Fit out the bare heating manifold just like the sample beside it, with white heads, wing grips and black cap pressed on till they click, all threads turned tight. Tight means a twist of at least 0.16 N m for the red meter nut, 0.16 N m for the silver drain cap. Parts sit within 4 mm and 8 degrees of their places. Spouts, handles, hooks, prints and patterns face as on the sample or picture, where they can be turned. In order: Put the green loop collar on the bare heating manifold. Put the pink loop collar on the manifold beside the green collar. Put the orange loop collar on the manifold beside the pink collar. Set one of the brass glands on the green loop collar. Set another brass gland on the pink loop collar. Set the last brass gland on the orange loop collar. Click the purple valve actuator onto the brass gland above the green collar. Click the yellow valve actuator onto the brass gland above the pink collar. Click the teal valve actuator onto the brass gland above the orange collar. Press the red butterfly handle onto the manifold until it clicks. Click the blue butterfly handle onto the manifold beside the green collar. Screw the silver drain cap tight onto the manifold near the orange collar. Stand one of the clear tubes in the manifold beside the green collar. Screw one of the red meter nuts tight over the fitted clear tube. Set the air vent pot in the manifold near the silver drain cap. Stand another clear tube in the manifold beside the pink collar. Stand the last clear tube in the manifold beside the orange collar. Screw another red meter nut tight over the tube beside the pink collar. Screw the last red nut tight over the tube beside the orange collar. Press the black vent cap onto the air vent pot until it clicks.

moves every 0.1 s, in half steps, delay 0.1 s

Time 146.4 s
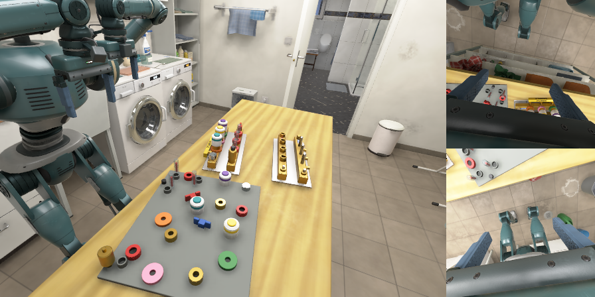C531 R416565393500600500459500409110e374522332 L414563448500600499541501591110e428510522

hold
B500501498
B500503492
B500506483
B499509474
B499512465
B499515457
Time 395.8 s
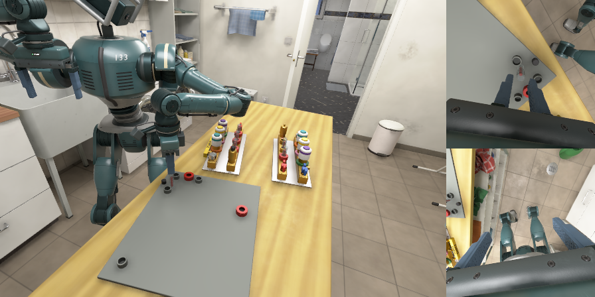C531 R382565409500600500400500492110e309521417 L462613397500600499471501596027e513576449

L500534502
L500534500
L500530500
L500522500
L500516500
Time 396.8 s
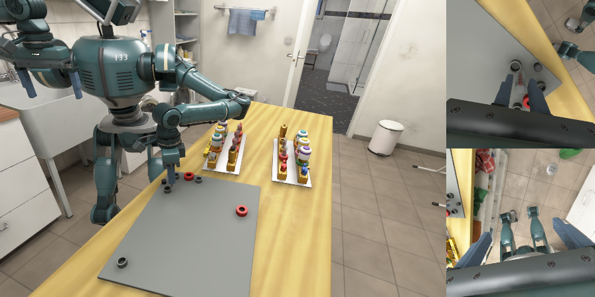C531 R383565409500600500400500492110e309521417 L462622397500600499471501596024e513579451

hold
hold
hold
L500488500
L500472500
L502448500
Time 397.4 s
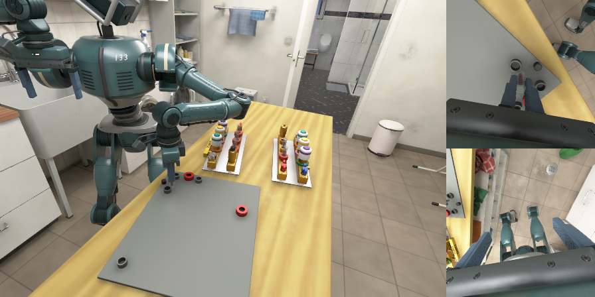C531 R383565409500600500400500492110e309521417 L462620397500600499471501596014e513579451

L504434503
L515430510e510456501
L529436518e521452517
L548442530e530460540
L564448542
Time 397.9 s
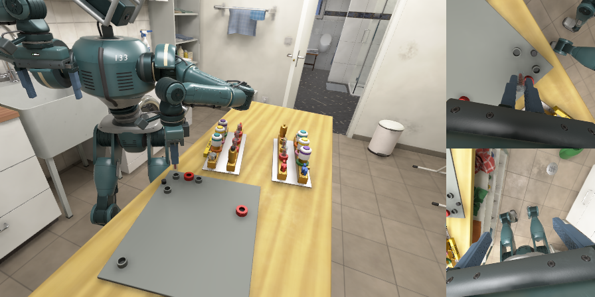C531 R382565409500600500400500492110e309521417 L466604400500600498471502596014e515570451

L577456550
L588464557
L593474560
L595480562
L595486562
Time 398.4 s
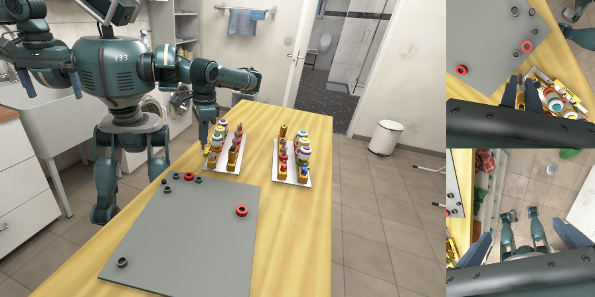C531 R383565409500600500400500492110e309521417 L488595414500600498472502596014e524563473

L597490564
L597496564
L597498564
L597502564
L597504564
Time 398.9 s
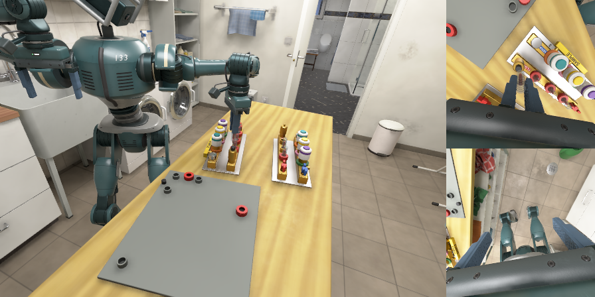C531 R383565409500600500400500492110e309521417 L513593430500600499472501596014e525555501

L595506564
L595508564
L597512564e480488549
L597514564e483492539
L595518564e486494530
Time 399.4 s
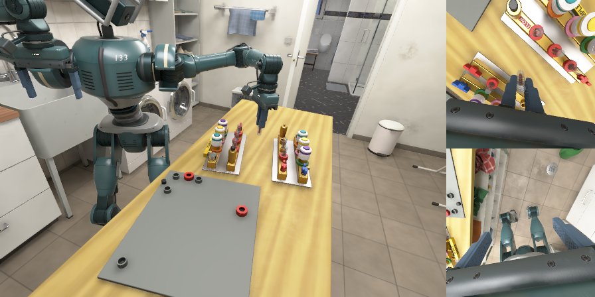C531 R382565409500600500400500492110e309521417 L538595447500600499472501596014e520548518

L593522564e491496519
L591526560e494500513
L586528557e499502504
L569532547e500506502
L551534533
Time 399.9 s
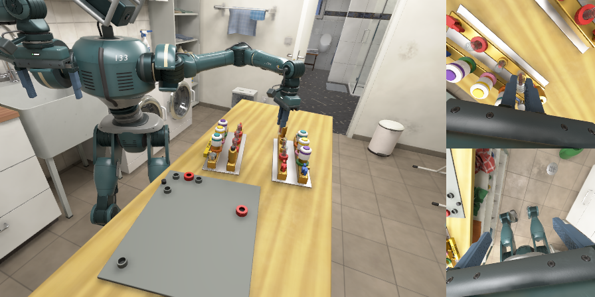C531 R383565409500600500400500492110e309521417 L562601463500600498471501596014e518548523

L526532517
L509524505
L500514500
hold
hold
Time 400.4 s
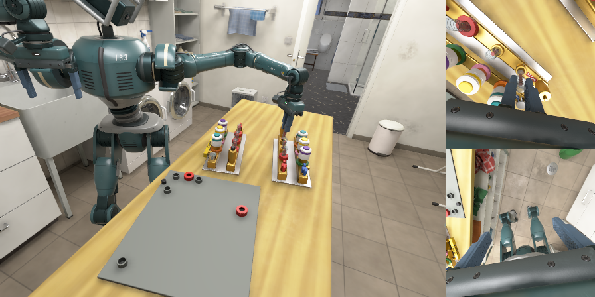C531 R382565409500600500400500492110e309521417 L567608466500600499472501596014e518549523

hold
L500502500
L500506500
L500510500
L500510500
L498512500
L498512500
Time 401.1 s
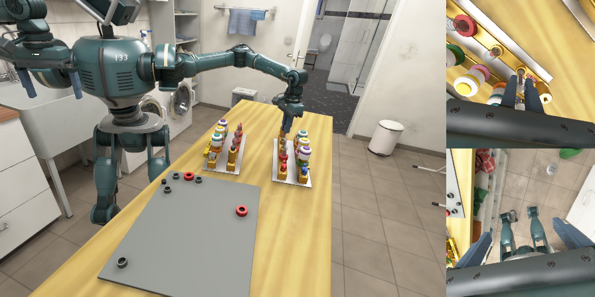C531 R383565409500600500400500492110e309521417 L567609466500600499472501596014e518549523

L500512500
L500512500
L500512500
L500510500
L500510500
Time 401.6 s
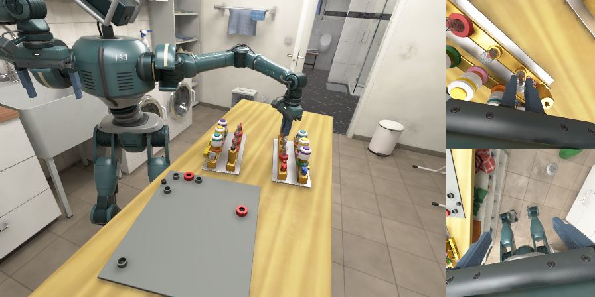C531 R383565409500600500400500492110e309521417 L567613466500600499472501596014e518549523

L500510500
L500508500
L500504500
hold
hold
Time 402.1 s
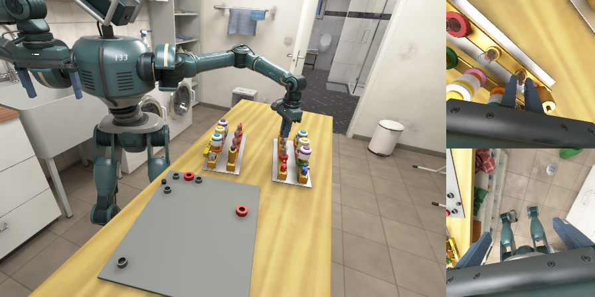C531 R383565409500600500400500492110e309521417 L567615466500600499472501596014e518549523

L500500500500500500513
hold
hold
hold
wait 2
L500488500
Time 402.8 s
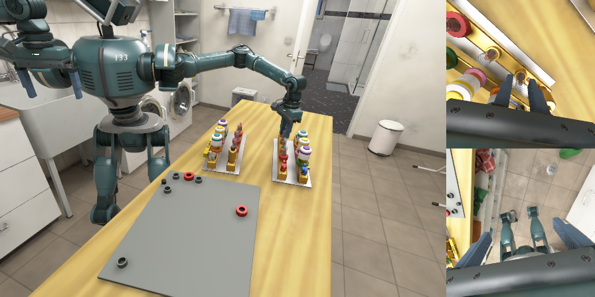C531 R383565409500600500400500492110e309521417 L567615466500600499472501596027e518549523

L500472500
L500456498500498500500
L497446492500494500500
L486450474500482500500
L473462451500472500518
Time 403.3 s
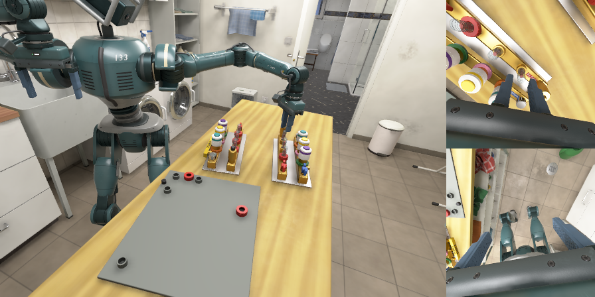C531 R383565409500600500400500492110e309521417 L566605465500600499468502595027e518548523

L462476428500466500500e516510468
L457488417502464500500e520514455
L453496409500464500500e521518449
L451502410500464500500
L452506412500464500500
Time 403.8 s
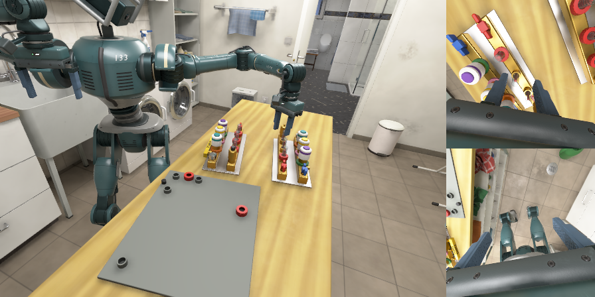C531 R383565409500600500400500492110e309521417 L556600445500600499441501581045e522550514

L452512412500464500500
L454514411500466500500
L451514410498466500500
L452516412500464500500
L454518413500464500500
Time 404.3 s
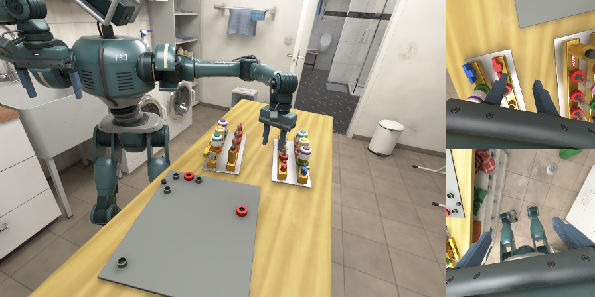C531 R383565409500600500400500492110e309521417 L544603424500600499421501561045e526556497

L454520413500464500500
L454522413498464500500
L454524413500464500500
L454524413500464498500
L452526414500466498500
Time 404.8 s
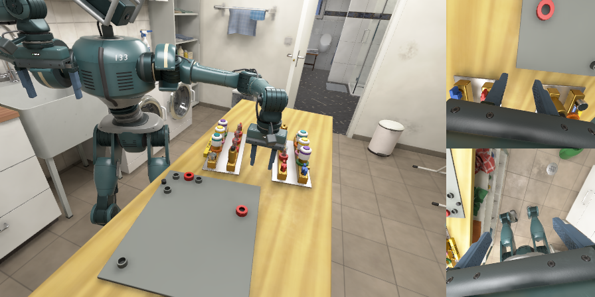C531 R383565409500600500400500492110e309521417 L531609399500600500404500529045e525565475

L452530416498466500500
L455534417498464500500
L459538421500464498500
L465540434500466498500
L473542453500468500500e472512457
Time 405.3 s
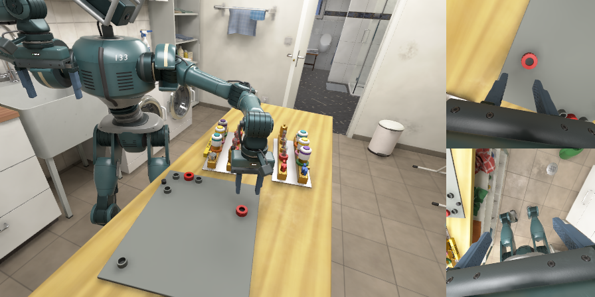C531 R383565409500600500400500492110e309521417 L520618377500600500400500497045e517571454

L487536476498476500500e487506480
L497526492498486498500
L500512500
hold
L500500500
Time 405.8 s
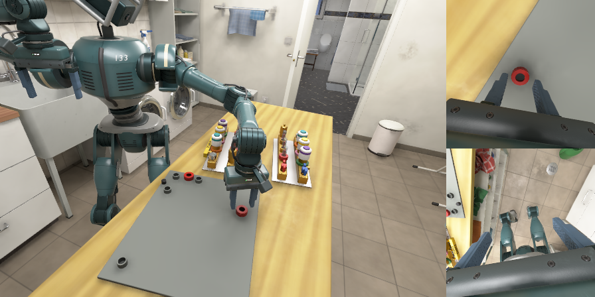C531 R382565409500600500400500492110e309521417 L517624373500600499402500482045e513573448

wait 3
L502506500
L502514500
L502522500
L500526500
L500522500
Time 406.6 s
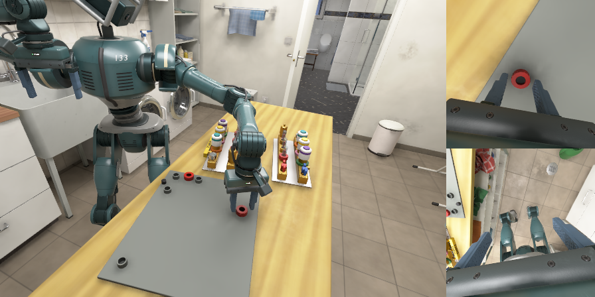C531 R383565409500600500400500492110e309521417 L517628373500600499402500482045e513574448

L500516500
hold
hold
hold
L500500500500500500460
L500500500500500500460
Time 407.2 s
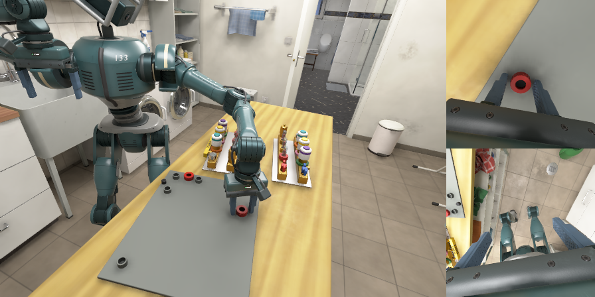C531 R383565409500600500400500492110e309521417 L517630373500600499402500482045e512575448

L500500500500500500460
L500500500500500500466
hold
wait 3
L500486500
L500470500
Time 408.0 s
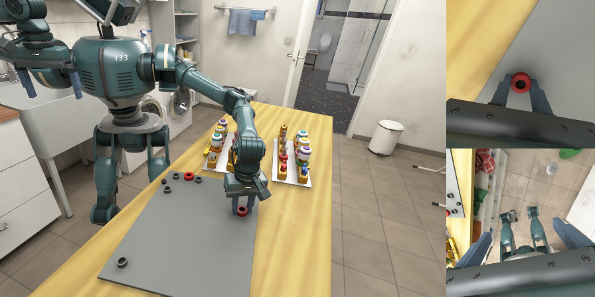C531 R383565409500600500400500492110e309521417 L517630373500600499402500482033e512575448

L503454504500494500500
L506448511500488502500
L518448532500478502500
L534454554500470500500
L541462567500466500500
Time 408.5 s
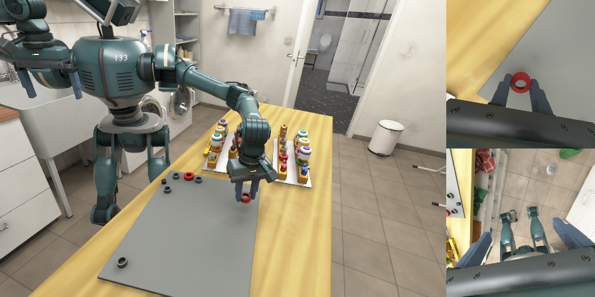C531 R382565409500600500400500492110e309521417 L520618377500600499404500471033e515572451

L544468573502464500500
L544474575502464500500
L546476574500464502500
L547478576500464502500
L547478576500464500500
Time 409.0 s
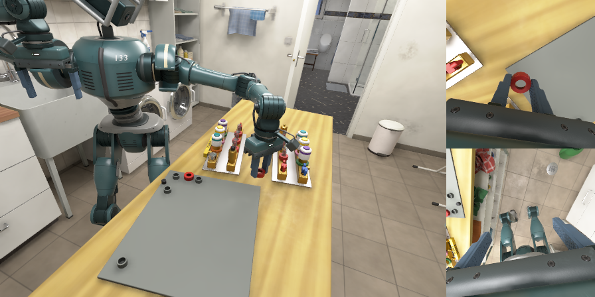C531 R383565409500600500400500492110e309522417 L532610397500600499419499442033e523567469

L547480576500464500500
L547482576500464500500
L547484578502464500500
L547484576502464500500
L547484576500464500500
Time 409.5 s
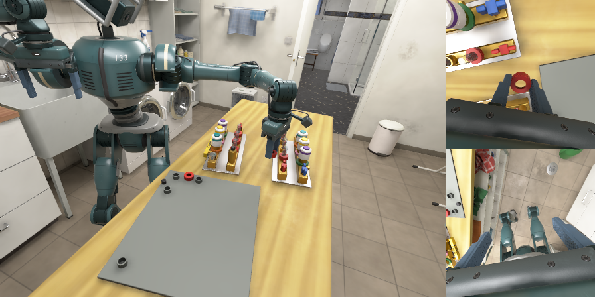C531 R383565409500600500400500492110e309522417 L544606417501600499442500419033e526560488

L547486578500464500500
L547488578500464500500
L547490578500464500500
L547492578500464500500
L544496575500466500500
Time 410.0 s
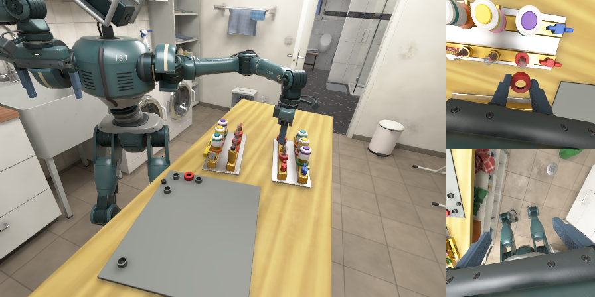C531 R383565409500600500400500492110e309521417 L556602437501600499472499404033e525552504

L539502563502466500500
L529508549502466500500e493496523
L516514526500474500500
L507518509500486500500
L500514502
